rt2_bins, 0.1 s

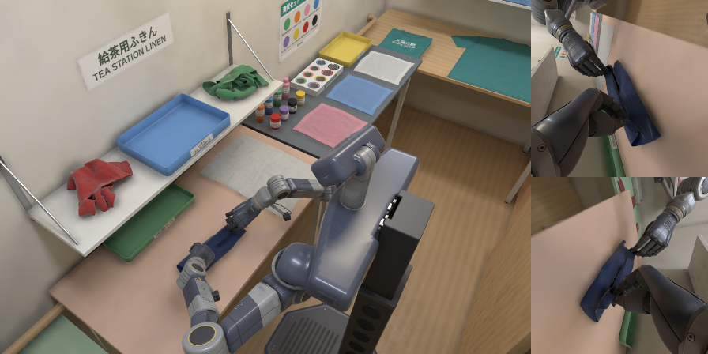R 440 -7 66, 61 -5 -79, 8 100 -1, 0, tips 16 47 124, 21 60 126, 5 56 126, -13 50 122, -27 52 109. L 460 199 65, 61 -5 -79, 8 100 0, 0, tips 15 -48 123, 21 -63 126, 3 -61 126, -12 -55 122, -27 -57 109. Base. Camera -138 729 1279, 36 -59 -72, -85 -52 0

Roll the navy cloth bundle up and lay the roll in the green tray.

0 128 128 127 128 128 128 255 128 128 128 128 128 128 128 128 128 128 128 128 128 128 128 128 128 128 128 128 128 255 128 128 128 128 128 128 128 128 128 128 128 128 128 128 128 128 128 128
